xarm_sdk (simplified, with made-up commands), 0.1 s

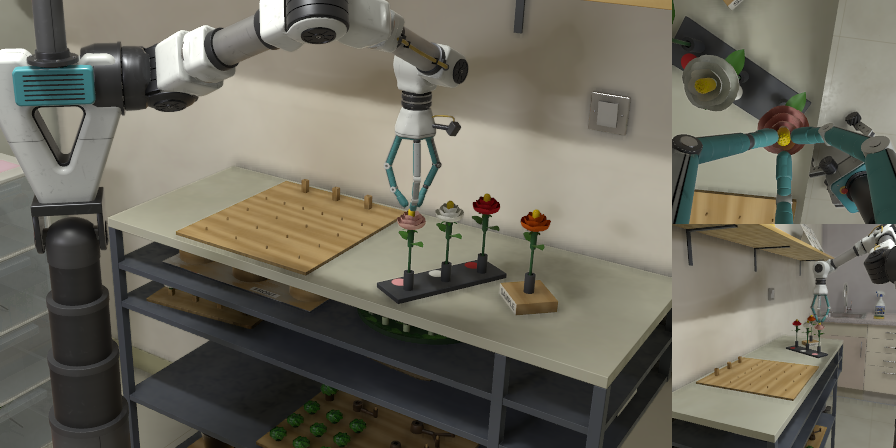R -5 -685 208, 0 0 -100, -37 93 0, 15, tips 0 -13 199, 12 7 199, -13 7 199. Base. Camera -1778 -198 927, 91 -17 -39, -18 -98 1
arm.set_servo_cartesian([-4.7, -684.8, 207.8, 180.0, -0.2, -158.1])
arm.set_gripper_position(74)
arm.move_thumb(0.0, -13.3, 199.4)
arm.move_index(12.4, 7.1, 199.3)
arm.move_middle(-12.6, 7.3, 199.4)
base.move(0.0, 0.0, 0.0)

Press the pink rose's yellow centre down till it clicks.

arm.set_servo_cartesian([-5.3, -684.1, 207.6, 180.0, -0.2, -158.1])
arm.set_gripper_position(35)
arm.move_thumb(0.0, -8.3, 199.4)
arm.move_index(8.4, 5.1, 199.3)
arm.move_middle(-8.6, 5.3, 199.3)
base.move(0.1, -0.1, 0.0)
